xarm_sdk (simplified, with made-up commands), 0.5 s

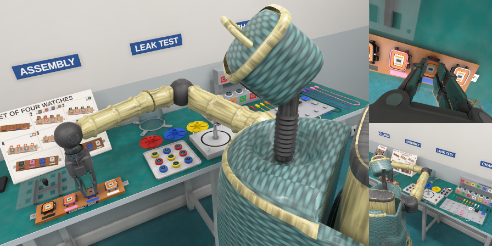R 685 158 823, 1 -1 -100, -50 -86 1, 26. Base. Camera -87 485 1459, 56 -67 -49, -80 -60 -11
arm.set_servo_cartesian([685.0, 158.5, 822.8, 179.7, -0.7, -30.3])
arm.set_gripper_position(196)
base.move(0.0, 0.0, 0.0)

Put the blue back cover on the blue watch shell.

arm.set_servo_cartesian([685.1, 119.4, 843.0, 179.7, -0.6, -32.6])
arm.set_gripper_position(400)
